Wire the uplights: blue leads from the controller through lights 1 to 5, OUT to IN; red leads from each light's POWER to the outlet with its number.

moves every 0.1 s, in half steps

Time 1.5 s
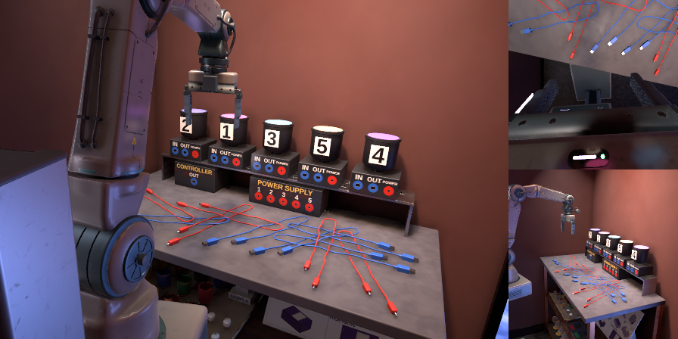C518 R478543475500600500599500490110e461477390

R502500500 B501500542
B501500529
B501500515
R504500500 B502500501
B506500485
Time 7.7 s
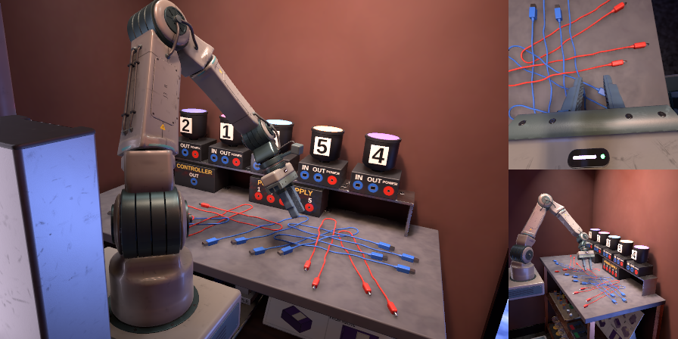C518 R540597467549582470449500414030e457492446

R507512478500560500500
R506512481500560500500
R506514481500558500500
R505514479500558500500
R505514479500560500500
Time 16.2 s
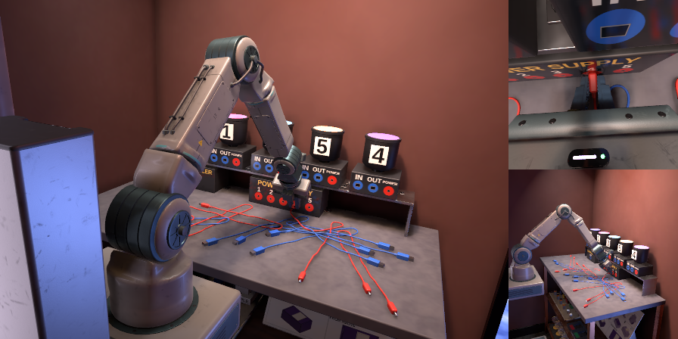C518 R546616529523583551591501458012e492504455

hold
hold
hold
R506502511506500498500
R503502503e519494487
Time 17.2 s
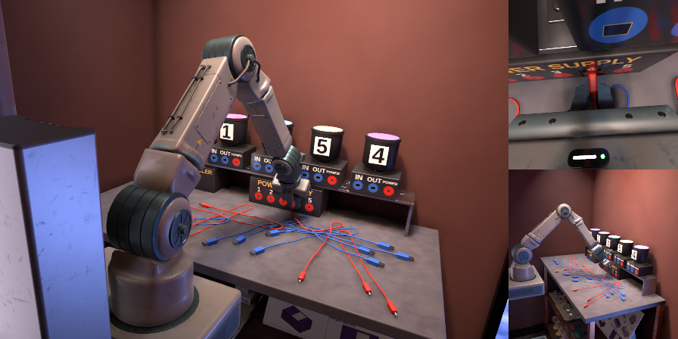C518 R546616529525582552590500457012e492503455

R499500498500500500518
hold
hold
hold
R495490493
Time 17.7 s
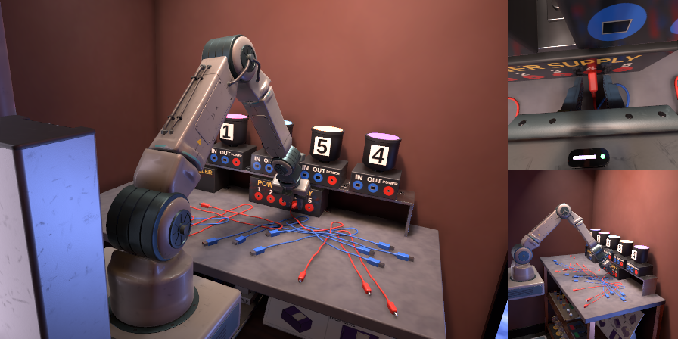C518 R546616528525582552590500457030e491503455

R488470479500498500500
R470452470500490500500
R442444470500478500500
R419456481500464500500
R402476495500454500500
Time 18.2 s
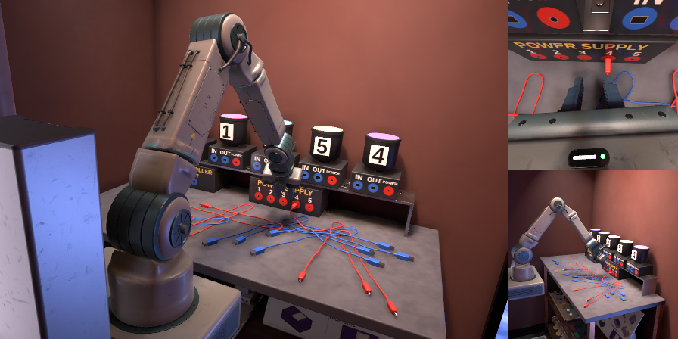C518 R534605522517581556596500472030e486493444

R398494507498450501500
R400504513498448501500
R405508513501446502500
R409508512501444502500
R410508511500444500500
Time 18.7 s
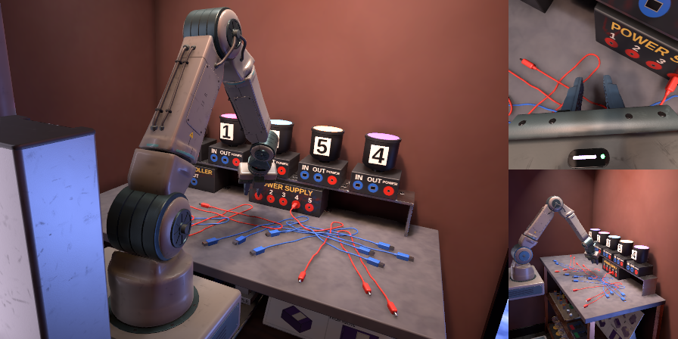C518 R507605525488582556598500522030e483492443

R410508511500446500500
R410508509499446503500
R410508509499444503500
R408508510500446500500
R403508509500448500500
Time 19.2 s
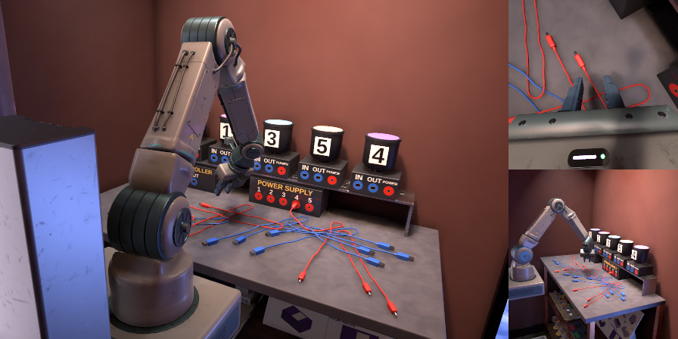C518 R482608529462582542574500567030e480495449

R399508509501452502500
R400508511501458502500
R410508511500468500500
R425506510500482500500
R451504507500492500500
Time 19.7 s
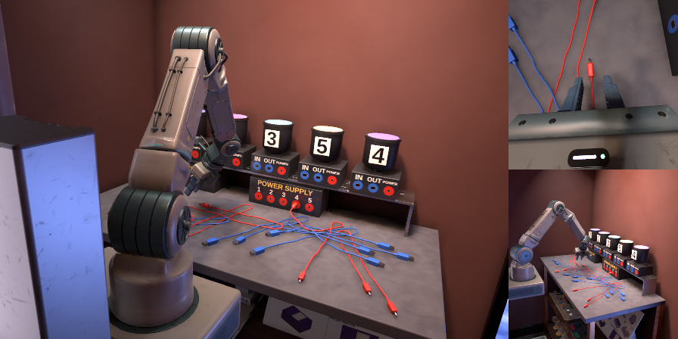C518 R457610532450582527547500588030e473499456

R480502503
hold
hold
R489520506
R481542511500502500500
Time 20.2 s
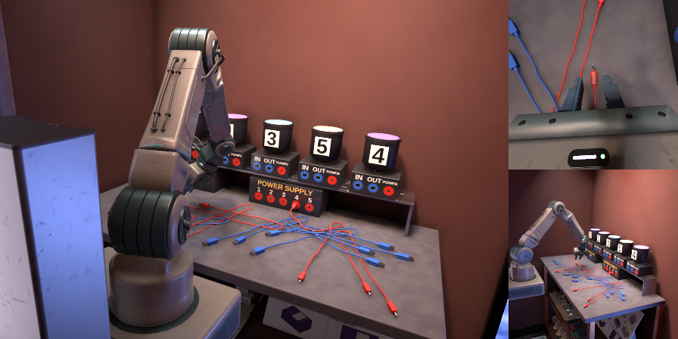C518 R454612532449582526546500589030e472501457

R483550511
R491544505
R498528501
R500514500
hold
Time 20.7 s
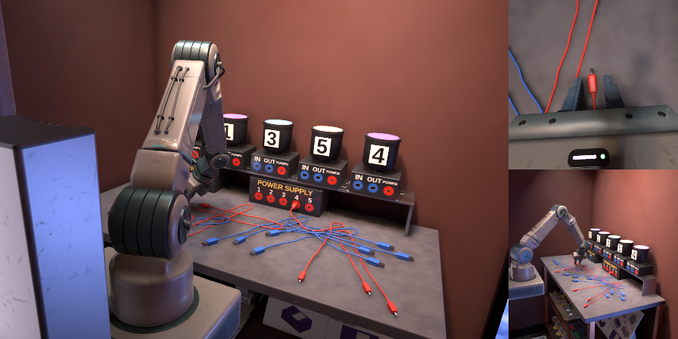C518 R451622534450582527546500589030e472506463

hold
R500498500500500500470
hold
R500500500
hold
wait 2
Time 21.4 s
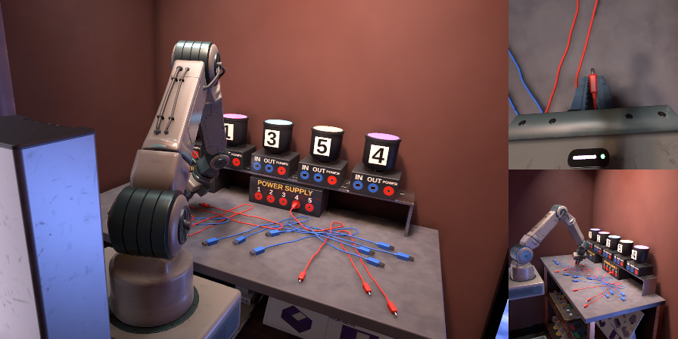C518 R451622534450582527547500589012e472506463

R508476497e508486487
R520452491500504500500
R543438482500512500500
R565440479500522500500
R587456475500532500500
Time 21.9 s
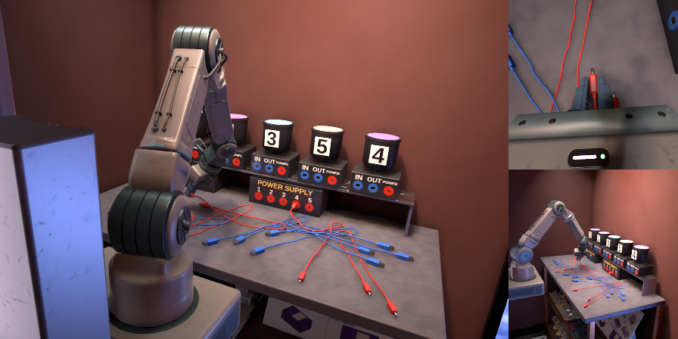C518 R460610531452582531554500584012e474498454

R600476472500540500500
R603490473500544500500
R601498474500546500500
R597500473500548500500
R595500474500550500500
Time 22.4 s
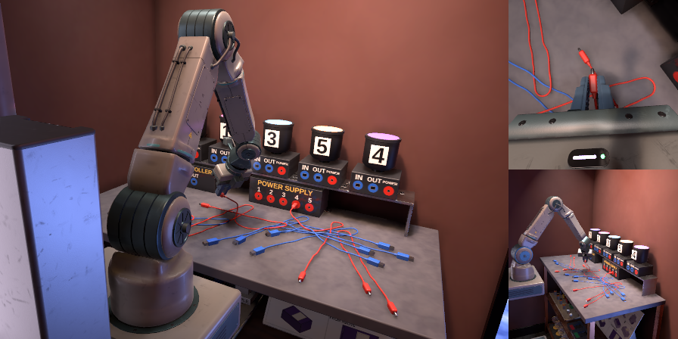C518 R487606523469582548584500554012e481491444

R593500475500552500500
R595500474499552498500
R597500473499550498500
R595500474500550500500
R597500473500550500500
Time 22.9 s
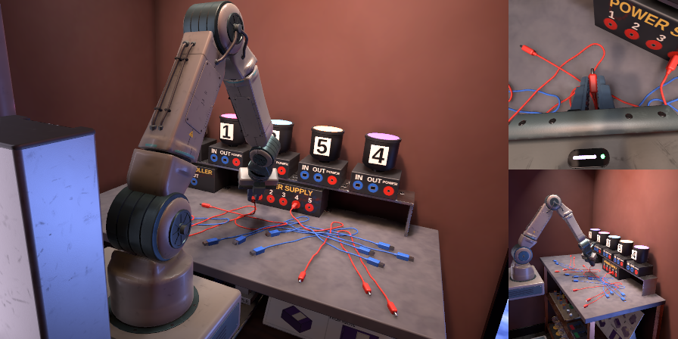C518 R513606515495582557600500509012e485489439

R600500470499550498500
R604502469499548498500
R607506472500544500500
R605520485500538500500
R594534500500530500500
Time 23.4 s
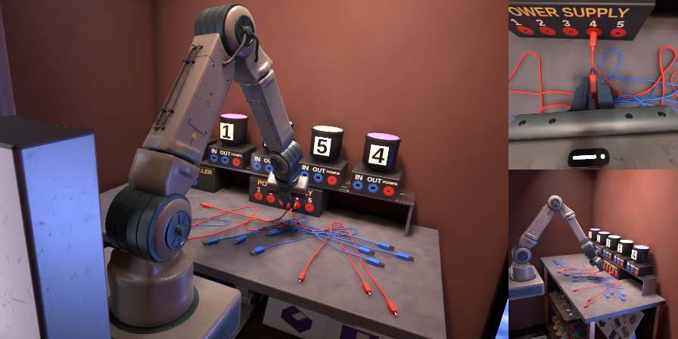C518 R541608508519582554594500467012e491491439

R566542517499520498500
R537540525499512498500
R514524521
hold
hold
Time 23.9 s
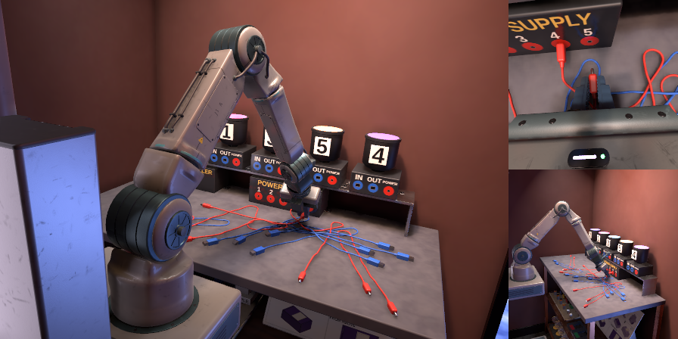C518 R551616512525582552590500457012e496499447

hold
hold
hold
R509498518
R515496535
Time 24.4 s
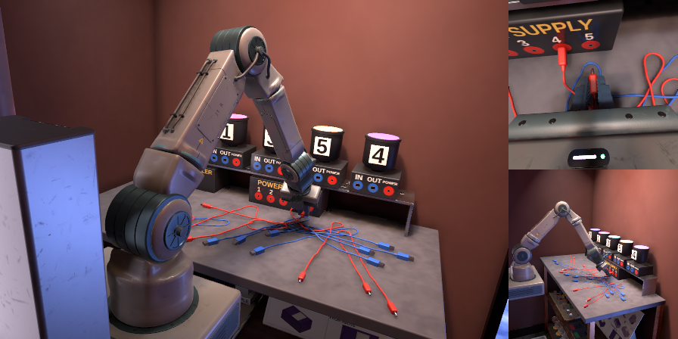C518 R552616515525582552590500457012e497499447

R518498538
R516498532
R512498528
R510500522
R508500516
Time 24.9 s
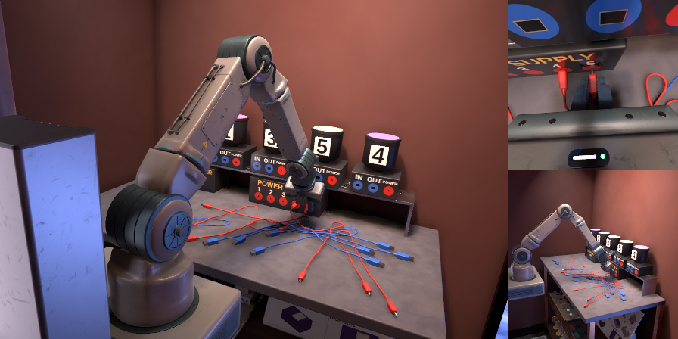C518 R556616522525582552590500457012e500503450

R505500513
R504502511
R503502508500500500500
hold
hold
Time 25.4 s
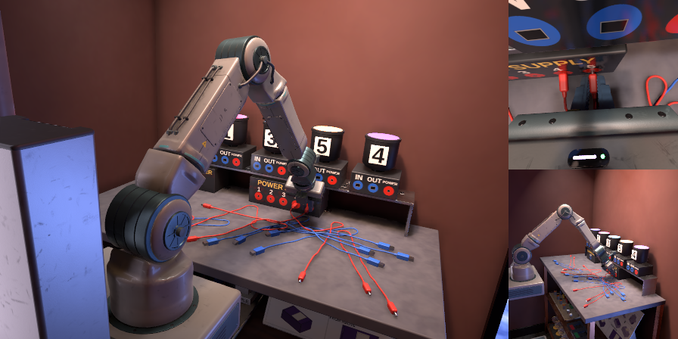C518 R556616523525582552590500457012e499503451

R505502513502500499500
R508500516504500499500
R509502520
R509502520504500499500
R507500519500498500500e510508503
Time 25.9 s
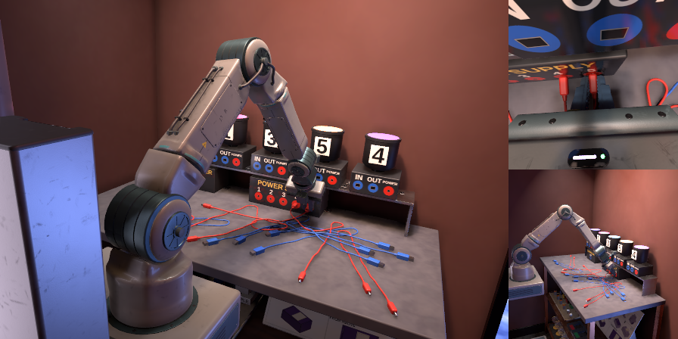C518 R557616524525582552590500457012e500504451

R508500516494498502500e504508505
R508500516494500502500e502508506
Re507506502
hold
hold
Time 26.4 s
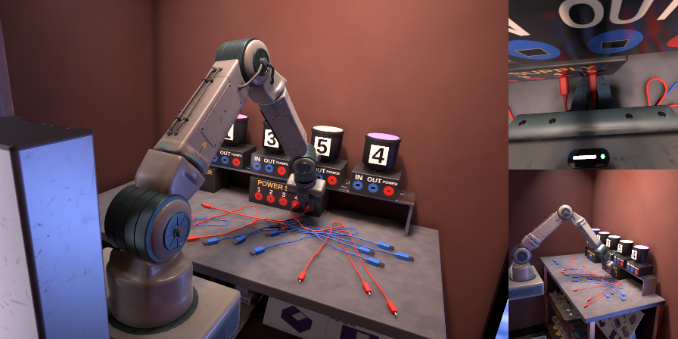C518 R557615524523584549590500457012e499505452

R506502511508500497500
R501502504509500495500
R500502500
R499500498
R499500498
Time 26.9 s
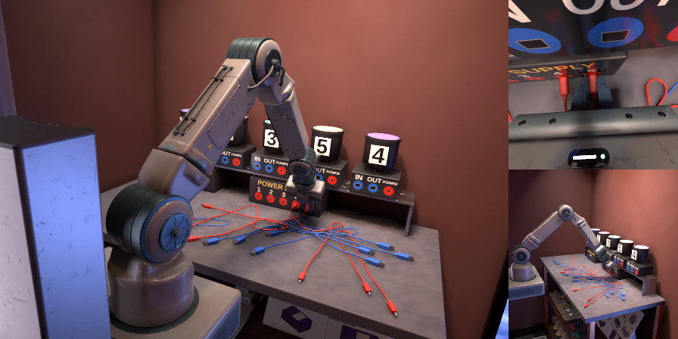C518 R557615524525582551590500457012e505503447

hold
hold
R499500498500500500518
hold
hold
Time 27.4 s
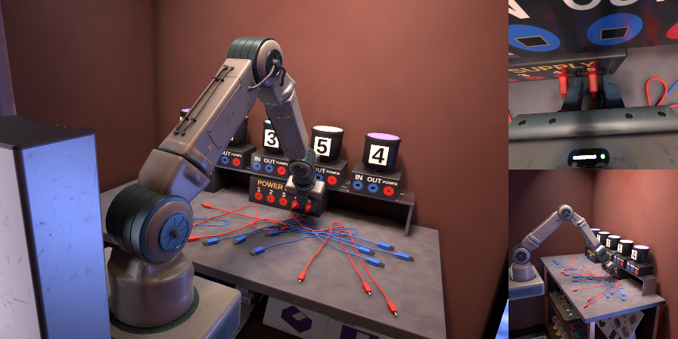C518 R557616524525582552590500457030e505503447

hold
R495490493
R489470481500498500500
R471452474500490500500
R447446472500476500500
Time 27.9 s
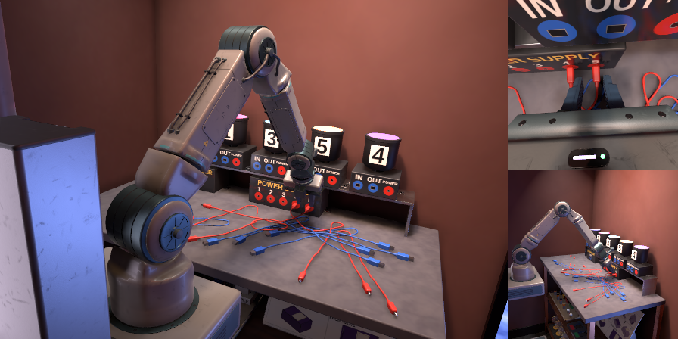C518 R552608519522582553593500462030e501498443

R426456482501462502500e485460452
R414476497501454502500e496474465
R410494509500450500500e500490483
R411504518500446500500
R419506517501446502500
